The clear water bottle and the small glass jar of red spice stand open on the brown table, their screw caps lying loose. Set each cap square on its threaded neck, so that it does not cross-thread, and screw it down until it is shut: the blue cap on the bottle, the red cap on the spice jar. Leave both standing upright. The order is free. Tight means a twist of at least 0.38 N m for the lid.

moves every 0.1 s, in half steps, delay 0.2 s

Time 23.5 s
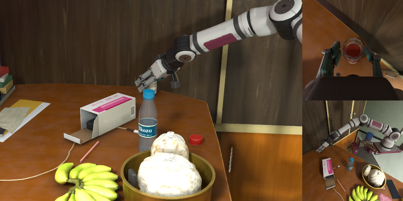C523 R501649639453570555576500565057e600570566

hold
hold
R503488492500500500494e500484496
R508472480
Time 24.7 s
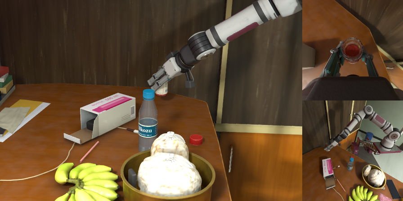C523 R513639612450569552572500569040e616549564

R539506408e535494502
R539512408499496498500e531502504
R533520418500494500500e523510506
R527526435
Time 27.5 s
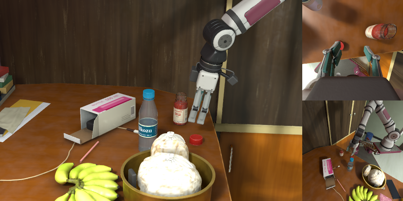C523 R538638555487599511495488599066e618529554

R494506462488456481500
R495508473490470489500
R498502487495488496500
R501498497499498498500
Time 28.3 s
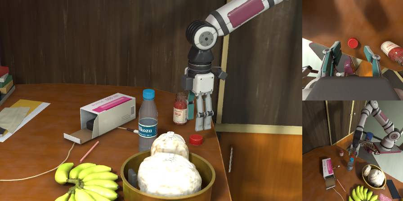C523 R536640546501600500460500592066e613537558

R505546502
R503544501501500502500
R502536499
R502524499
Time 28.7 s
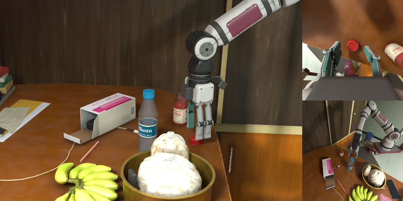C523 R537650547500600500460500592066e610542560

R503512501
hold
R502496499
hold
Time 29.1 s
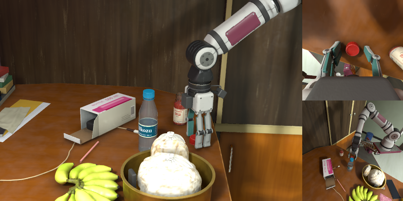C523 R537654547500600500460500592066e609545561

R502496499500500500462
hold
hold
hold
hold
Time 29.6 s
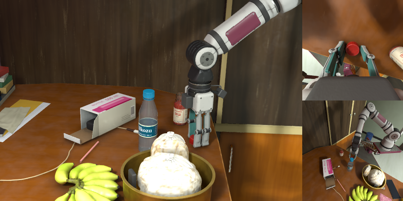C523 R537654547500600500460500592037e609544561

hold
R500492500501498502500
R500472504509482504500
R499452507517462507500
R498440510524446508500
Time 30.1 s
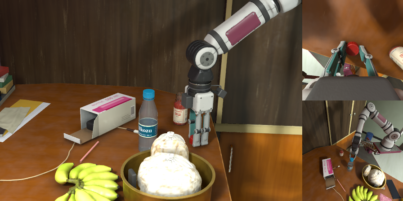C523 R537653547499600501458499591037e610542560

R498436514529436508500
R497436517530428501500
R495434521531424495500
R494438523530424489500
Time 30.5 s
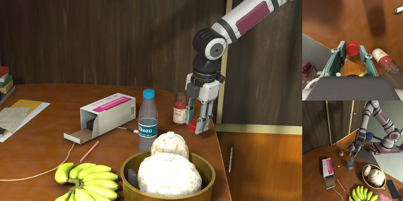C523 R536641550490598518424480562037e615531554

R493440530531424482500
R490446543530426476500
R486454552531430473500
R484474553529444478500
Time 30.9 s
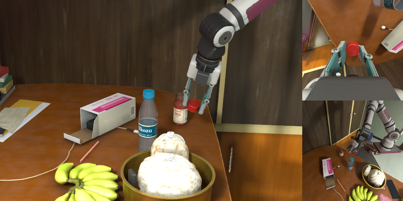C523 R535629555485594531403480512037e617525550

R487492545522462486500
R494498528514480493500
R499498507505494497500
hold
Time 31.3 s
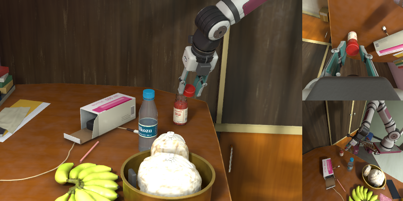C523 R531623567484588544406499467037e616524549

hold
R497504515
R491510531
R489516535
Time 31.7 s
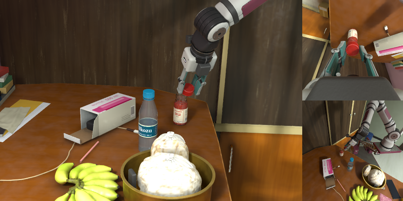C523 R531624567484588545406500466037e616524549

R489516530
R494514523
R498508514499500503500
R497504508496498500500
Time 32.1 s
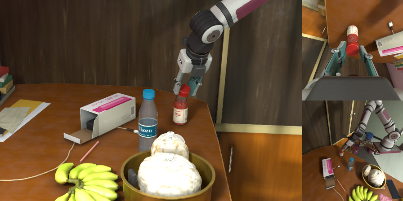C523 R528627574484588545406500466037e614529553

R496500511492500497500
R496498511480500492500
R500498509470500489500
R500500509465500489500
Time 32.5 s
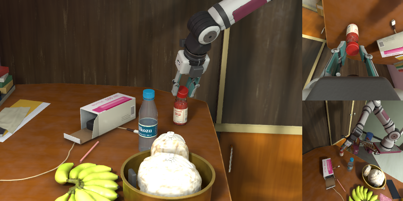C523 R527629577485590540406500466037e614533555

R499500507465500489500
R499502507464500487500
R498504505467500488500
R501510502476500492500
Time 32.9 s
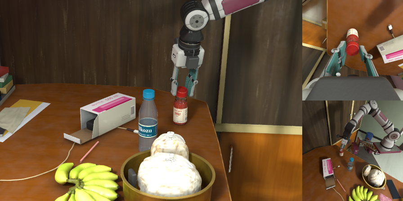C523 R527630579494599515406500466037e613543561

R503514496488500495500
hold
R502502499500500500500
R502502499
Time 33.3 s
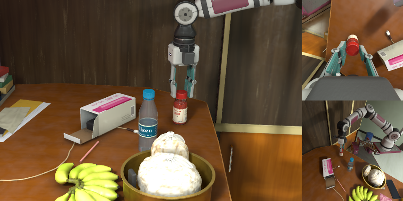C523 R527632579500600500406500466037e611549563

hold
hold
R504506498500502500500
R506510499500508500500
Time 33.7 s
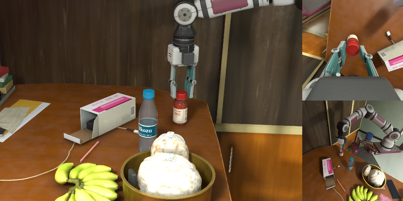C523 R527632579500600500406500466037e610549563

R506512499497526499500
R506516499499546498500
R506516499499574498500
R504516500499598498500
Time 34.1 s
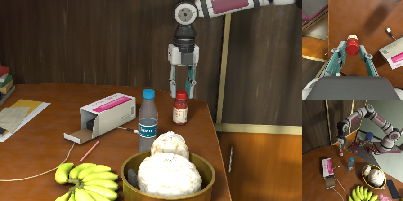C523 R527632579499600500402499479037e610549563

R504516500499606498500
R504518500499606498500
R504518498499608498500
R504518498499610498500
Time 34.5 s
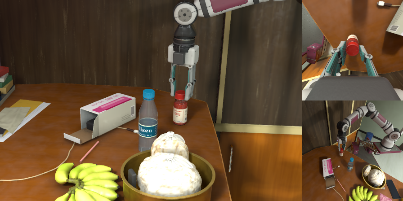C523 R527632579499600500417500556037e608543560

R504518498499610498500
R504518498499608498500
R504518500499606498500e487496493
R504518500499608498500e496510505
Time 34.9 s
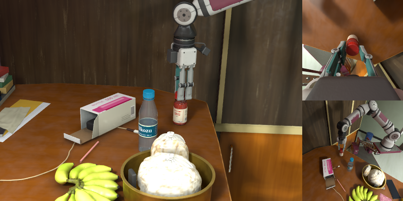C523 R527632579499600500474500597037e606539557

R504518500499610498500e497512508
R504518500499610498500e496510506
R504518500499610498500e498512505
R506518499499608498500e497510504
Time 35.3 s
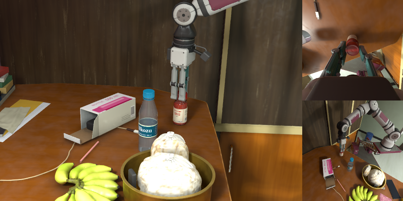C523 R527632579500600500561500580037e605538556

R506518499499608498500e499510507
R506520499499608498500e496510506
R506520499499608498500e498512505
R506522499499608498500e499514507
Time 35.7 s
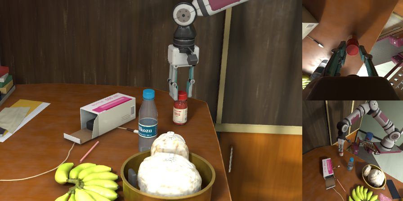C523 R527633579500600500598500521037e605538556

R506522499499610498500e496510505
R506524499499604498500e497514508
R506524499499582498500e499514507
R506522499499558498500
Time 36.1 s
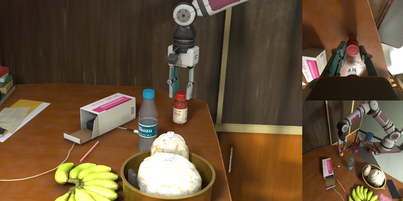C523 R527633579500600500578500437037e605538556

R504512500499530498500
R503502501500512500500
R503500501
hold
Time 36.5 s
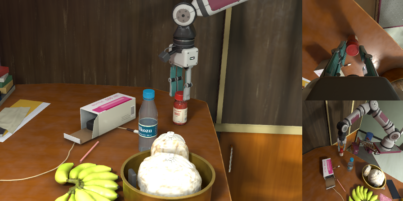C523 R527633579500600500558500419037e604537555

hold
R504500500500502500511
hold
hold
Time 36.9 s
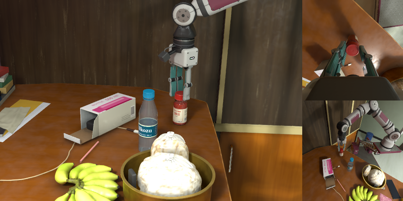C523 R527633579500600499558500418040e604538555

hold
R500484500500478500500
R500460500501442502500
R500456500501438502500
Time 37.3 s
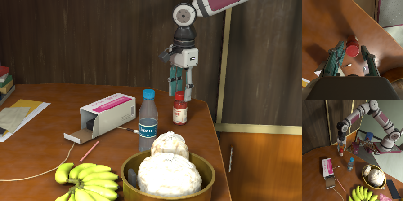C523 R527632579500600499563500422048e605538555

R502476499500468500500
R502494499
R502498499500498500500
R502496499
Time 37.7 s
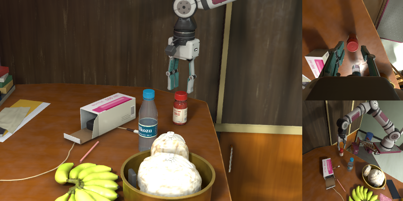C523 R527627579500600500582500443048e607537556

hold
R502496499500502500465
hold
hold
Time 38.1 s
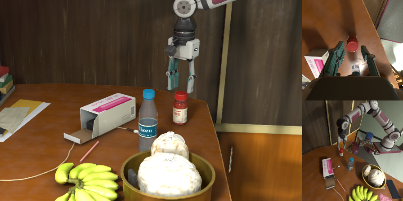C523 R527627579500600500582500443048e607537556

hold
hold
hold
R502504499
R502518499
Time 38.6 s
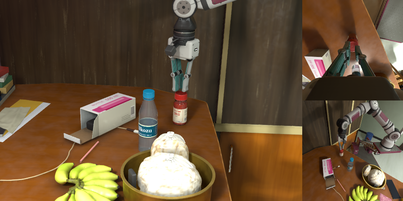C523 R527627579500600500582500443013e607537556

R502526499
R504524498499504498500
R505532497498512496500
R506536499498524496500
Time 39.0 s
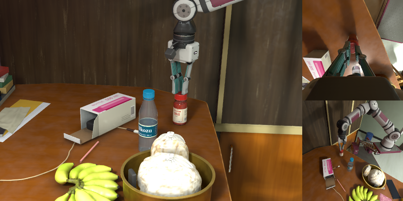C523 R527629579500600500581500442013e606538556

R508540498496532497500
R508542498498536496500
R508544498498530496500
R508544498498516496500
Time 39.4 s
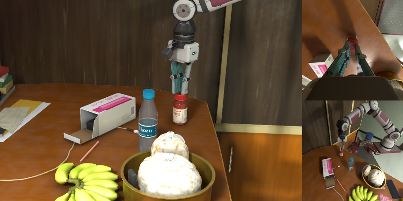C523 R526629579500600500570500429013e605538556

hold
hold
R510544497496518497500
R510546497496530497500
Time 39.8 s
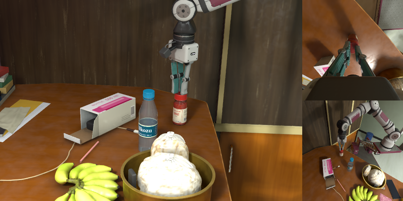C523 R526629579500600500563500423013e604537555

R510548497497536495500
R510548497497540495500
R510550497495540496500
R509544495495538496500
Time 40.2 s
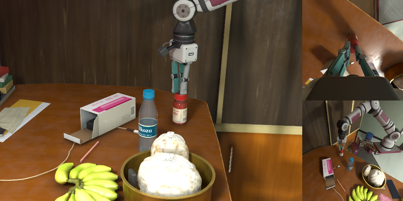C523 R526629579500600500546501411013e604535554

R507516496498532496500
R503488496499522498500
R501482497500512500500
hold
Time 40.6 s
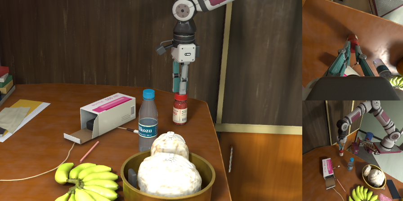C523 R527629579500600500524500403013e603534552

hold
hold
hold
R504494498506480504540
R504492495513458507540
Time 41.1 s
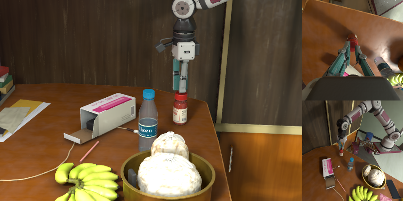C523 R526627579500600500521500402013e603532551

R506494495518442509540
R504500495522432509540
R503504496527428504519
R503508496530424502500
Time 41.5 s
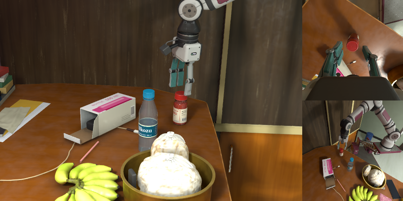C523 R527627578492599512558514419069e608528550

R502510499531426500500
R502512499534426496500
R502516499537428493500e513498504
R503518501538430492500e515510512
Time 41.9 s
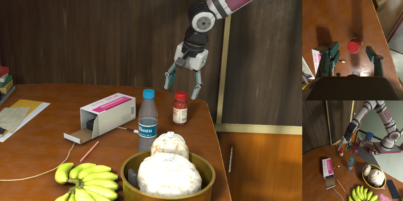C523 R527630578483595526588527462076e611525549

R502520504540434491500e512518519
R498522501543436487500e500516513
R499526503546440485500e498532523
R497530504546446485500e496544531
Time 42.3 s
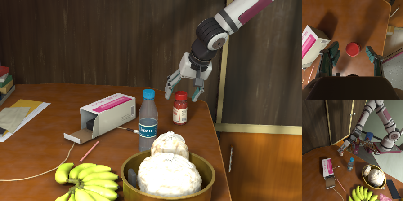C523 R527635578470585543594519527076e613527551

R497536508541464493500e490554534
R495542507533480503500e492572542
R494538505519492506500e503574541
R496528506e503554528
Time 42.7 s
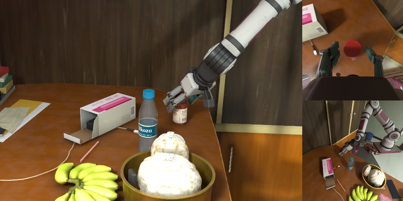C523 R526644579461572557583501556076e612539559

R497516504
R501502502
hold
hold
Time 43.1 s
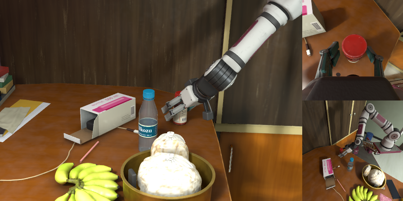C523 R526649580459570559582500557076e612546563

R502496499500500500460
hold
hold
hold
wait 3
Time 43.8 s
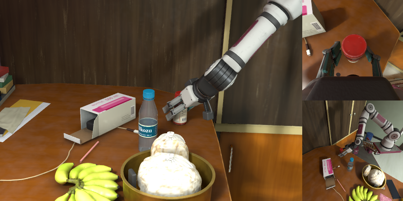C523 R526649580460570559582500557056e612546562

hold
R501494502500500500492
R496480513
R489466528501498502500
R482462548500496500500
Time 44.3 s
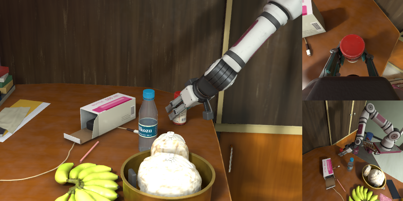C523 R526649580460570559582500557041e613546562

R475466566500494500500e503482492
R470472578500492500500e506504504
R466478587501492502500e510528515
R465486590501492502500
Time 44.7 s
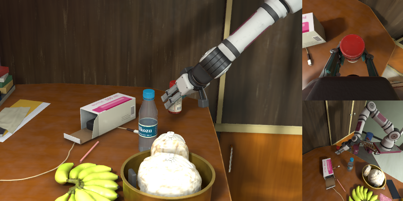C523 R521642590458570558581500559041e614542561

R466492591500492500500
R465498590500492500500
R463504591501492502500e479552515
R465510590501492502500e475562517
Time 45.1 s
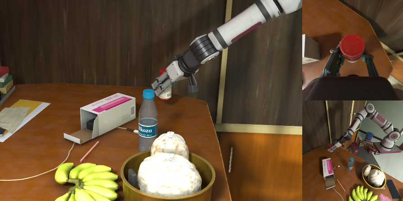C523 R513639610455570555577500564041e613548563

R467516584500492500500
R472522568500494500500
R480526553501496502500
R487526536
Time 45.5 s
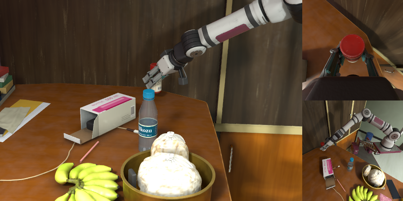C523 R504643632451570552573500569041e605562566

R494524519
R498514505
hold
hold
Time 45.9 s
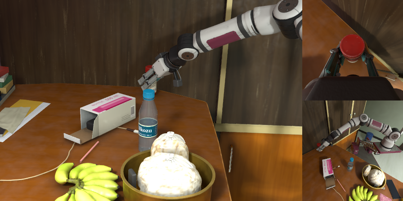C523 R501648639450570551572501569041e602570567

R502502499499498498539
hold
hold
hold
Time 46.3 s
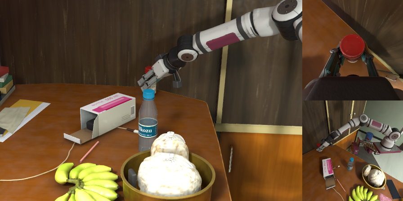C523 R501649639450570551572501570045e602571567

hold
hold
R512486489
R530470471
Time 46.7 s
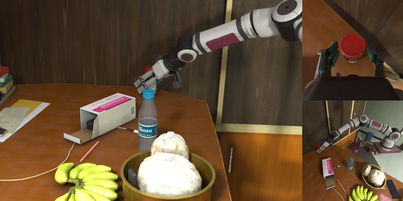C523 R501649639450570551571500570081e602571567

R547452456
R555442445
R558432441500500500500
R558426441e559414479
